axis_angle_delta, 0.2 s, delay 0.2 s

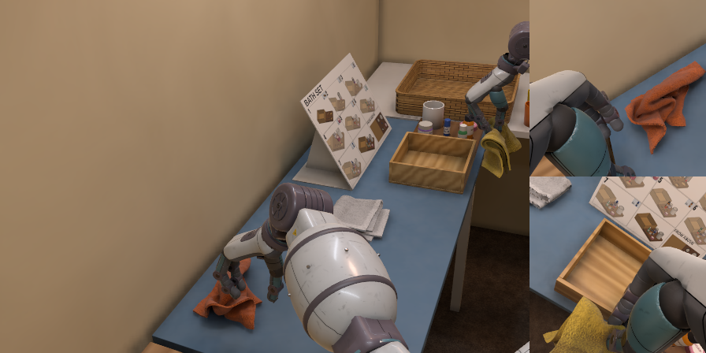R 401 -596 961, -24 1 -97, 97 -3 -24, 3, tips 18 37 154, 26 61 154, 5 61 155. L 759 193 940, 0 1 -100, -100 0 0, 52, tips 21 -22 153, 30 -94 155, 6 -94 155. Camera 343 943 1693, 38 -77 -50, -91 -40 -8

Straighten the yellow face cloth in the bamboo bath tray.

right position: 3.8 0.0 -2.3; rotation: 0.06 1.00 0.02 3.7; gripper: 0.0; thumb: 0.6 2.9 -0.9; index: 0.3 -1.5 -0.7; middle: 0.2 -0.8 -0.5
left position: 0.0 0.0 0.0; gripper: 5.2; thumb: 0.0 0.0 0.0; index: 0.0 0.0 0.0; middle: 0.0 0.0 0.0
